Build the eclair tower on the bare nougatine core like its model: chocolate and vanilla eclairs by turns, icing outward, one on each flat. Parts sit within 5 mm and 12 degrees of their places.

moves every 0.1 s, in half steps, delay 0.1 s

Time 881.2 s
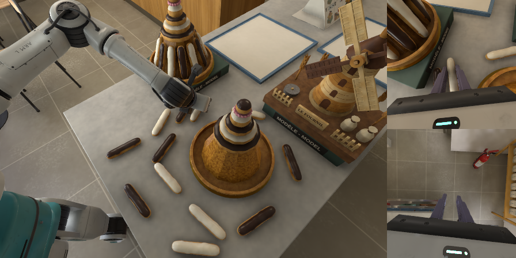C558 R502577160514597478416500446032e429529138 L500650373524582552591500458026e423566371

L500496500
L500482500500500500496
L499462498
L497446488498510501500
L495440474494524506496
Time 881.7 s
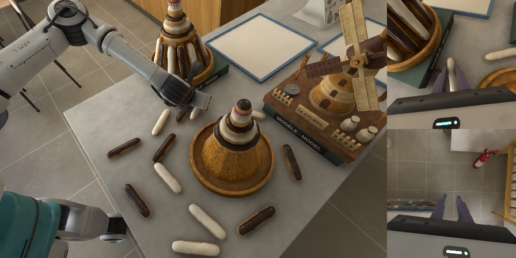C558 R502577160514597478416500446032e429529138 L500645373524582552590500457025e420564372

L491452458492542513500
L489470443491558518500
L487482437492566520500e468490514
L487488437492566520500e473488510
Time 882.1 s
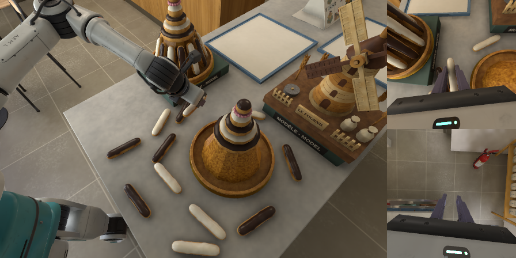C558 R502577160514597478416500446032e429529138 L498636362531588537570505428024e412562376

L485492438494564521500
L484494439497566524500
L484494443499566524500
L486496447501566523500
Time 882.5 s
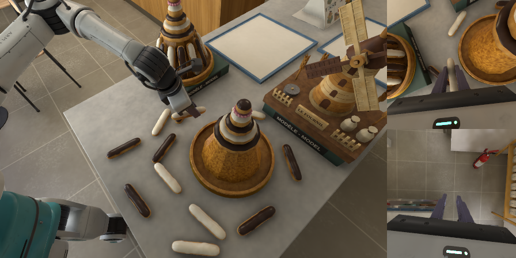C558 R502577160514597478416500446032e429529138 L494634349530594518526511404024e411560376

L486496449504566521500
L486496454506564520500
L490496459507564522500e529486483
L492496462510566522500e533480478
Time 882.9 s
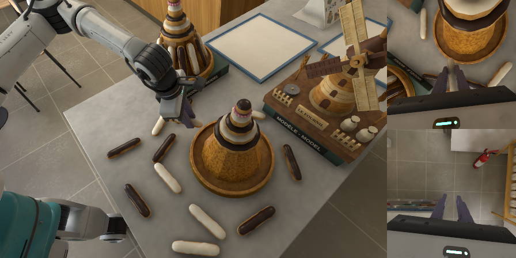C558 R502577160514597478416500446032e429529138 L491633338521597509476514404024e416558373

L492496467510566519500
L495494470512564518500
L495492474514566517500
L496492476514566514500
